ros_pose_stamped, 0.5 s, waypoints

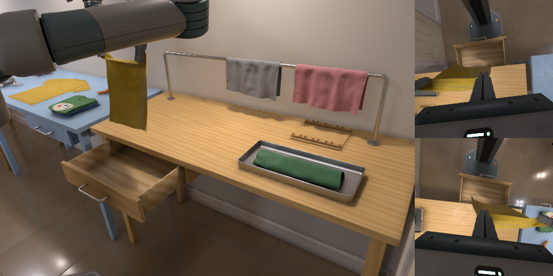R 571 -93 1173, -20 17 -96, 3 99 17, 2. L 570 120 1172, -20 -18 -96, -4 98 -18, 2. Base. Camera -125 -929 1419, 68 55 -48, 60 -80 -8
right_pose: {position: {x: 0.5714, y: -0.0934, z: 1.1726}, orientation: {x: -0.004, y: -0.991, z: -0.086, w: 0.103}}
right_gripper: {position: 0.0020}
left_pose: {position: {x: 0.5695, y: 0.1200, z: 1.1717}, orientation: {x: 0.009, y: -0.990, z: 0.091, w: 0.104}}
left_gripper: {position: 0.0021}
base: {forward: 0.0000, left: 0.0000, turn_left: 0.000}

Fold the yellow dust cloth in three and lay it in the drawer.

right_pose: {position: {x: 0.5490, y: -0.0975, z: 1.1541}, orientation: {x: -0.004, y: -0.991, z: -0.086, w: 0.104}}
right_gripper: {position: 0.0035}
left_pose: {position: {x: 0.5474, y: 0.1164, z: 1.1533}, orientation: {x: 0.009, y: -0.990, z: 0.091, w: 0.105}}
left_gripper: {position: 0.0035}
base: {forward: -0.0001, left: 0.0000, turn_left: 0.000}
